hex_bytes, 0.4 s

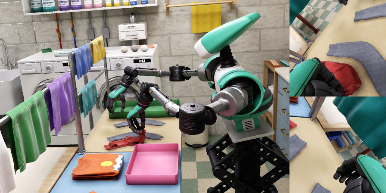R -190 584 1706, 0 100 -1, -90 0 -44, 33, tips 15 23 124, 21 71 125, 4 71 125, -12 72 122, -27 74 109. L -66 602 1458, 16 98 -7, 90 -17 -41, 0, tips 13 -38 126, 17 -51 125, 4 -48 126, -12 -47 122, -28 -49 109. Base. Camera 675, -2 29 96, 100 8 0

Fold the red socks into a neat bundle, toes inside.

800800800800800800A848008008008008008008008008008008008008008008007F57E37F67C87F87E2FFF800800800800800800800800800800800800800800800800800800
